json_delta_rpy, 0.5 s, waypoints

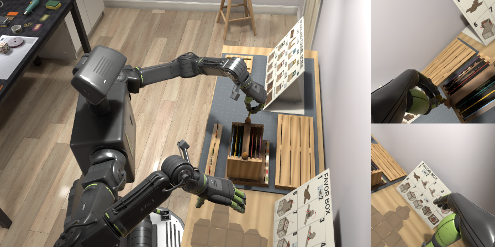R 374 -344 382, 0 0 -100, 100 0 0, 96, tips 15 -12 123, 21 106 124, 4 106 125, -13 107 122, -28 104 102. L 560 127 259, -13 18 -97, -95 26 18, 0, tips 15 -40 125, 24 -55 125, 6 -54 126, -10 -41 60, -22 -40 55. Base. Camera 308 -893 1332, -1 67 -74, 100 -7 -7

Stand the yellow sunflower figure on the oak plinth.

{"right": {"position": {"x": -0.5, "y": 0.0, "z": 0.3}, "thumb": {"thumb_x": 0.0, "thumb_y": 0.1, "thumb_z": 0.0}}, "left": {"position": {"x": 91.8, "y": -15.5, "z": -73.0}, "rotation": {"roll": 7.3, "pitch": 3.6, "yaw": 0.0}, "thumb": {"thumb_x": 0.8, "thumb_y": -6.0, "thumb_z": -1.6}, "index": {"index_x": -1.0, "index_y": 2.4, "index_z": -0.5}, "middle": {"middle_x": 0.4, "middle_y": 3.3, "middle_z": -1.0}, "ring": {"ring_x": -0.1, "ring_y": 0.3, "ring_z": 0.1}, "little": {"little_x": 0.3, "little_y": 0.0, "little_z": 0.0}}}
